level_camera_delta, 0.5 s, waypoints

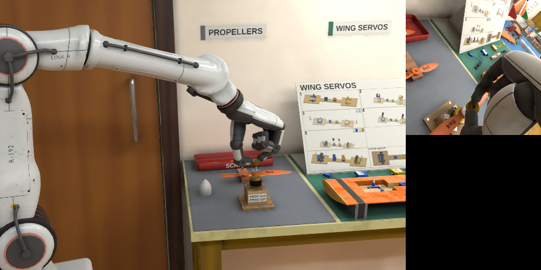R 128 406 1048, 6 100 2, 86 -6 50, 7, tips 24 45 154, 25 84 157, 9 64 89, -14 61 79, -31 59 72. Camera 517, -1 29 96, 100 3 0

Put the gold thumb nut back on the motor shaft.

R500513500500500500493t500507497i501494496m500500500r500500500l501499500
